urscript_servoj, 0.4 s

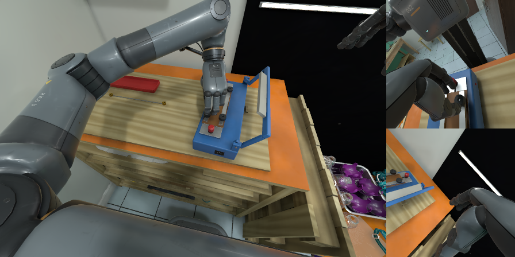R joints 47 92 -10 118 95 -84 28, 522 -305 319, 0 0 -100, 97 26 0, 96, tips 17 -13 122, 29 106 123, 6 107 125, -18 107 121. L joints 78 41 -54 91 125 -106 -86, 478 33 140, 0 0 -100, 95 33 0, 29, tips 17 -24 124, 26 -70 125, 6 -70 125, -13 -40 67. Torso joints 595. Base. Camera 123 13 481, 59 12 -80, 19 -98 0
servoj([0.8148, 1.6069, -0.1698, 2.0515, 1.6667, -1.4739, 0.4851]) # right
rq_move(0) # right
set_thumb([0.017, -0.013, 0.122]) # right
set_index([0.029, 0.106, 0.123]) # right
set_middle([0.006, 0.107, 0.125]) # right
set_ring([-0.018, 0.107, 0.121]) # right
servoj([1.3565, 0.7210, -0.9410, 1.5917, 2.1819, -1.8584, -1.5091]) # left
rq_move(178) # left
set_thumb([0.017, -0.024, 0.124]) # left
set_index([0.026, -0.070, 0.125]) # left
set_middle([0.006, -0.070, 0.125]) # left
set_ring([-0.013, -0.040, 0.067]) # left
set_torso([0.595])
set_base([0.000, 0.000, 0.0000])

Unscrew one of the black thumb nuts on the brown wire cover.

servoj([0.8076, 1.6091, -0.1665, 2.0525, 1.6679, -1.4690, 0.4839]) # right
set_index([0.029, 0.106, 0.124]) # right
servoj([1.3737, 0.7067, -0.9637, 1.5742, 2.1841, -1.8620, -1.5393]) # left
set_thumb([0.017, -0.024, 0.123]) # left
set_index([0.025, -0.069, 0.125]) # left
set_torso([0.596])
set_base([0.000, 0.000, 0.0003])
